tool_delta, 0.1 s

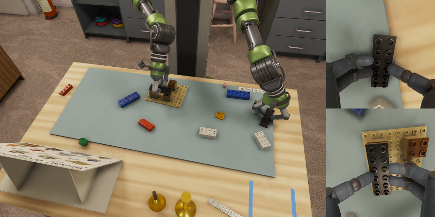R -60 747 669, 0 100 -1, 32 1 95, 21, tips 0 -19 129, 12 19 131, -12 19 131. L 365 802 541, 0 100 0, 84 0 -54, 21, tips 0 19 129, 12 -19 130, -12 -19 131. Base. Camera 816, -5 80 60, 100 6 0

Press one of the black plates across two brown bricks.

R500500500500500500482t500508496i500494498m500495498 L500500483500500500485t500495498i500504499m500504499 B500500500
